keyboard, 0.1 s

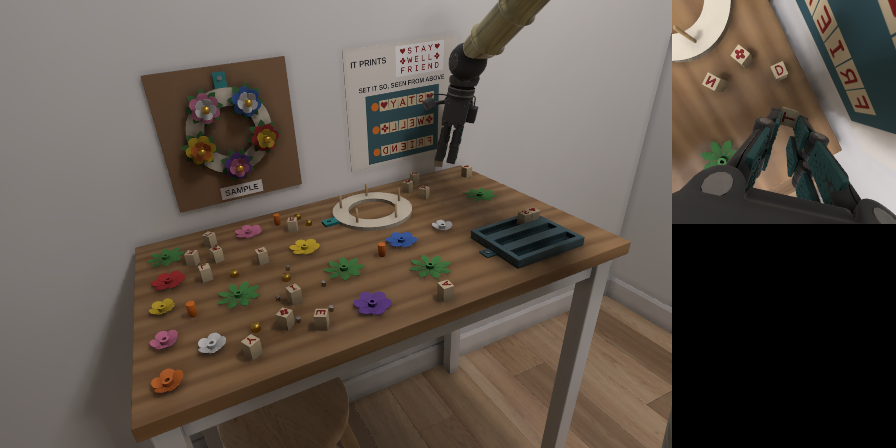R 259 377 1068, -16 98 7, 38 0 93, 19. Base. Camera 1235, -4 46 89, 100 9 0

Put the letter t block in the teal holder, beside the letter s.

> d4 r3 s10 q5 x8
